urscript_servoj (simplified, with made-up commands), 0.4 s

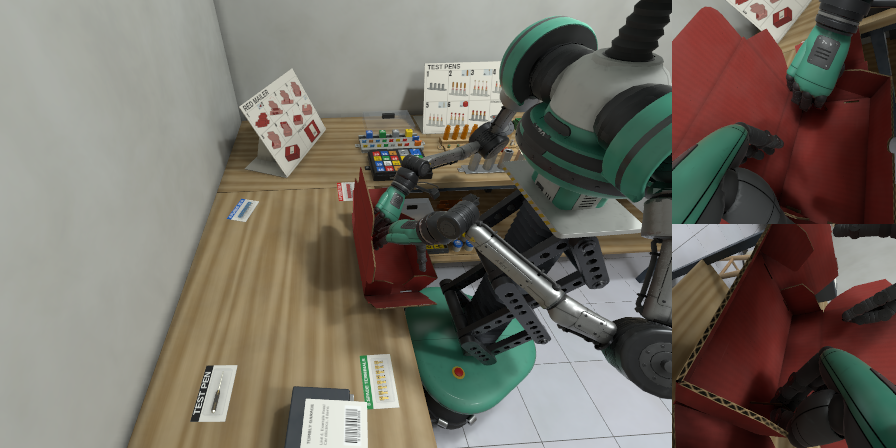R joints -5 24 -24 115 -151 50 120, 421 -84 44, 55 -11 -83, 23 97 2, 0, tips 15 40 124, 21 51 126, 4 51 125, -12 51 120, -27 49 109. L joints 17 44 -36 126 44 -68 3, 380 87 124, 0 0 -100, -67 74 0, 96, tips 15 12 123, 21 -105 124, 4 -106 125, -13 -107 122, -28 -103 103. Torso joints 342. Base. Camera 565 583 713, -3 -72 -69, -100 5 -1
right: servoj([-0.0816, 0.4150, -0.4163, 2.0158, -2.6439, 0.8645, 2.0956])
right: rq_move(255)
right: set_thumb([0.015, 0.040, 0.124])
right: set_index([0.021, 0.051, 0.126])
right: set_middle([0.004, 0.051, 0.125])
right: set_ring([-0.012, 0.051, 0.120])
right: set_little([-0.027, 0.049, 0.109])
left: servoj([0.2983, 0.7647, -0.6288, 2.1906, 0.7702, -1.1816, 0.0495])
left: rq_move(0)
left: set_thumb([0.015, 0.012, 0.123])
left: set_index([0.021, -0.105, 0.124])
left: set_middle([0.004, -0.106, 0.125])
left: set_ring([-0.013, -0.107, 0.122])
left: set_little([-0.028, -0.103, 0.103])
set_torso([0.342])
set_base([0.000, 0.000, 0.0000])

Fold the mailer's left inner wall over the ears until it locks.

right: servoj([-0.0748, 0.4125, -0.4176, 1.9933, -2.6370, 0.8637, 2.0932])
right: set_thumb([0.025, 0.082, 0.098])
right: set_index([0.018, 0.024, 0.111])
right: set_middle([0.005, 0.040, 0.118])
right: set_ring([-0.011, 0.046, 0.118])
right: set_little([-0.028, 0.049, 0.109])
left: servoj([0.1898, 0.7879, -0.5533, 2.3052, 0.5576, -1.2664, 0.3789])
left: set_index([0.021, -0.105, 0.125])
left: set_middle([0.004, -0.106, 0.126])
left: set_ring([-0.013, -0.106, 0.122])
left: set_little([-0.028, -0.105, 0.102])
set_base([0.000, 0.000, -0.0001])
